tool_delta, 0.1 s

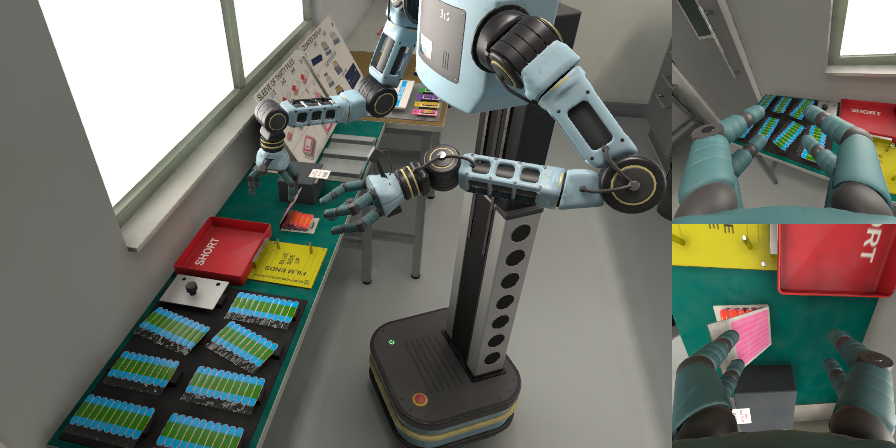R -195 765 1175, -9 100 2, -98 -9 20, 93, tips 19 -55 131, 19 54 131, -19 54 131, -19 -55 131. L -25 565 780, -93 30 -20, -15 17 97, 40, tips 19 28 131, 19 -28 131, -19 -28 131, -19 28 131. Base. Camera 1675, -2 60 80, 100 3 0

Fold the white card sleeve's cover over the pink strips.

R500477515501500500501t500500500i500501500m500501500r500499500 L500500500500500500500t500501500i500500500m500500500r500500500 B500500500
